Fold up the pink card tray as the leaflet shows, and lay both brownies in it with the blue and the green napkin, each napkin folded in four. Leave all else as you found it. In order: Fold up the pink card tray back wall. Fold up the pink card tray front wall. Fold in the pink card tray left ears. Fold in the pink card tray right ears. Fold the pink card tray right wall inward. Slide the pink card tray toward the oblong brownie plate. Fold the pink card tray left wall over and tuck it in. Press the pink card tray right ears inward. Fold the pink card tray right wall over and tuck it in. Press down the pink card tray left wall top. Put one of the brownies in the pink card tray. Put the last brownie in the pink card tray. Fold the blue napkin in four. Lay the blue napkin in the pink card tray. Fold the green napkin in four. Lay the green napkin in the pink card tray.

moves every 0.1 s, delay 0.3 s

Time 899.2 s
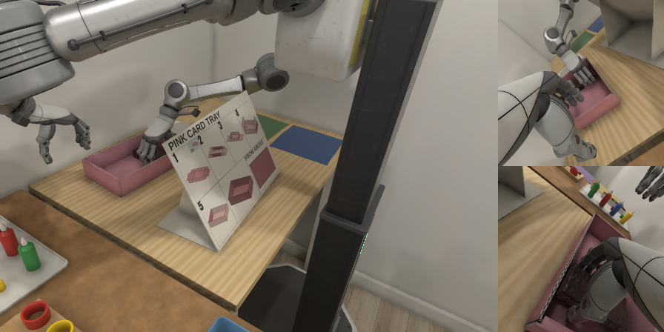C533 R438653488500600500444500417068t512508634i525592636m507592636r488593631e530586534 L393615433497600508444505417079t511496634i525402635m507401635r489400631e433531353

R501492500
R501484500
R501481501
R502480501
R502475500
R501470500
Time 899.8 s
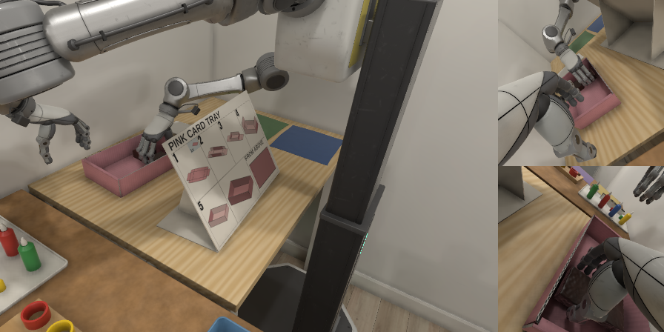C533 R438650488499600500444500417068t512509634i525593636m507593636r488593631e530585536 L393615433497600508444505417079t511496634i525402635m507401635r489400631e433531353

R501467500
R501468500e494494506
R501480500e495497502
Re496498499
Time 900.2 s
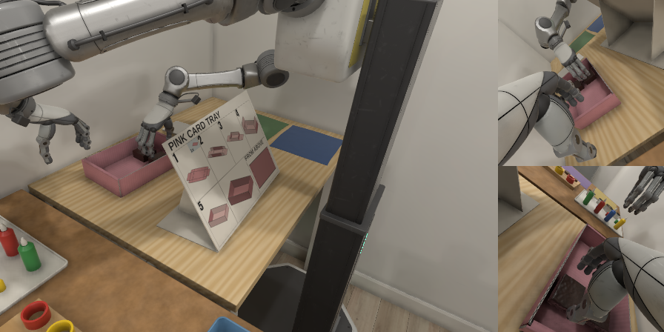C533 R438642488499600500444500417068t512509634i525593636m507593636r488593631e530584540 L393615433497600508444505417079t511496634i525402635m507401635r489400631e433531353

R502499500
hold
hold
R500499500499500501500
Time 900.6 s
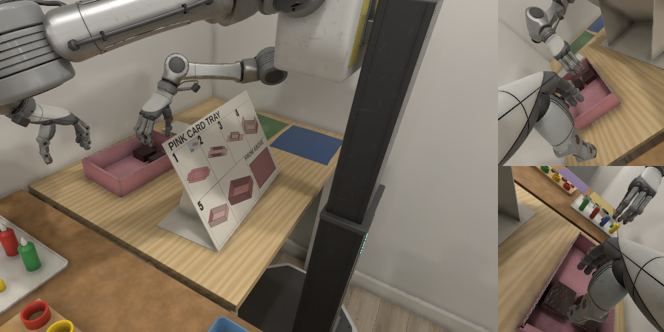C533 R438632488499600500444500417068t512509634i525593636m507593636r488593631e529582542 L393615433497600508444505417079t511496634i525402635m507401635r489400631e433531353

R498497497497501504500
R495495494494504508500
R491493492491507512500e514510495
R488489492488510516500e518512494
